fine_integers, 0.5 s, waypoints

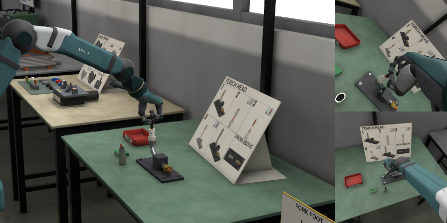R 689 -54 147, 1 0 -100, 99 -11 1, 0, tips 14 41 105, 23 59 109, 6 44 69. Camera -448 -1491 693, 62 74 -26, 77 -64 1
68897,-5439,14681,23379,20913,67,0,1386,4056,10468,2321,5911,10894,644,4449,6933

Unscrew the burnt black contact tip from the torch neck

68848,-5488,14447,23406,20929,41,0,735,3747,10442,2807,5972,10774,643,4452,6861
